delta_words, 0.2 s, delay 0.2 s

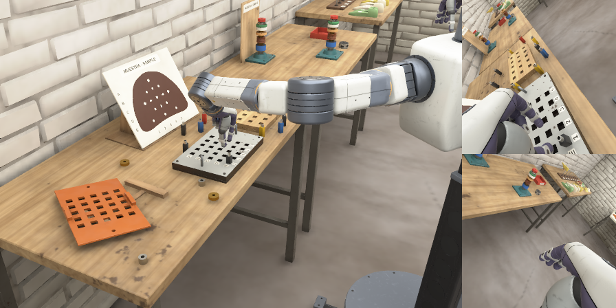R 772 398 1666, 0 100 0, 2 0 100, 96, tips 15 -12 123, 21 106 124, 4 106 125, -13 107 122, -28 104 102. L -9 626 1198, -1 100 3, -40 2 -92, 14, tips 15 -26 124, 15 -67 126, 7 -43 72, -10 -41 64, -21 -39 59. Base. Camera 726, 0 49 87, 100 0 0

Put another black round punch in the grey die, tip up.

R right 0 L left 85 up 17 away 57 tipnear 1 ccw 5 close 1t500500500i500500500m500500502r500501502l500500501 B500500500
